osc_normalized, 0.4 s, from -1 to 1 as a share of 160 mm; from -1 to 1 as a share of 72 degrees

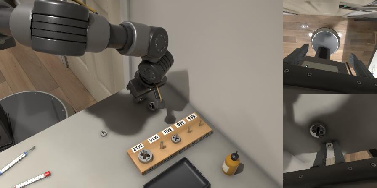R 448 -492 17, -5 34 -94, -99 -14 0, 19. L 316 -14 334, 0 0 -100, 0 -100 0, 110. Camera 180 -1054 730, 29 60 -75, 90 -43 0

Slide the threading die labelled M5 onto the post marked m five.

[0.001, -0.002, 0.098, 0.000, 0.000, 0.000, 0.99, 0.000, 0.000, 0.000, 0.000, 0.000, 0.000, -1.00]
